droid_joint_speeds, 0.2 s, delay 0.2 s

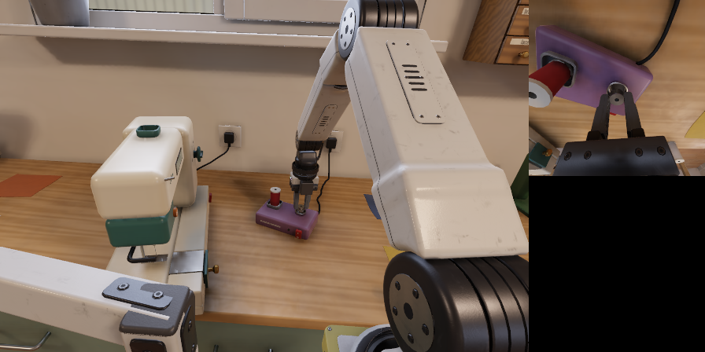R joints -9 46 92 0 42 0, 604 75 932, 0 0 -100, 15 -99 0, 19. Camera -46 155 1348, 89 3 -46, 6 -100 3

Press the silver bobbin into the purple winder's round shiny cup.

[0.00, 0.01, -0.01, 0.00, 0.00, 0.00, 1.00]
